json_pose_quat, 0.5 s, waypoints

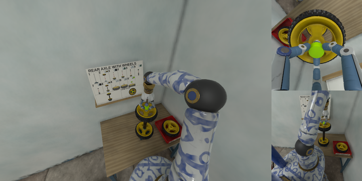R 512 71 1023, 0 0 -100, 65 76 0, 33, tips 0 -25 146, 21 11 145, -21 12 145. Base. Camera 26 152 1572, 78 0 -63, 0 -100 0
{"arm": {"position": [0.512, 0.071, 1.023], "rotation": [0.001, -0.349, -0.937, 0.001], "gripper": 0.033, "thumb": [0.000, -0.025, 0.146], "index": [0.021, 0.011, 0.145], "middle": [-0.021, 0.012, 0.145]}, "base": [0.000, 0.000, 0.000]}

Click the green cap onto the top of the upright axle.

{"arm": {"position": [0.511, 0.071, 1.014], "gripper": 0.017, "thumb": [0.000, 0.003, 0.131], "index": [-0.011, -0.007, 0.124], "middle": [0.010, -0.008, 0.123]}}
